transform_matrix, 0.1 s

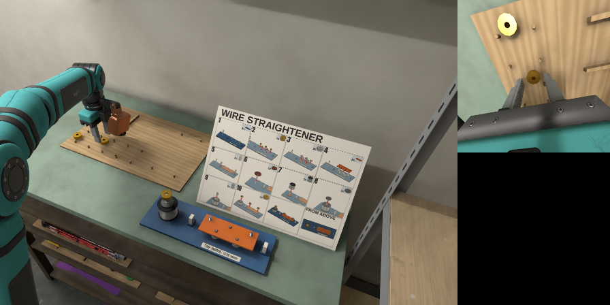R 819 54 46, 0 0 -100, 93 -38 0, 41. Camera -41 -347 763, 74 -4 -67, 1 -100 7
matrix: 0.379 0.925 0.000 0.819 0.925 -0.379 0.000 0.054 0.000 0.000 -1.000 0.046; gripper: 0.041

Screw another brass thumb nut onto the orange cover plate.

matrix: 0.371 0.929 -0.001 0.818 0.929 -0.371 0.000 0.054 -0.001 -0.001 -1.000 0.029
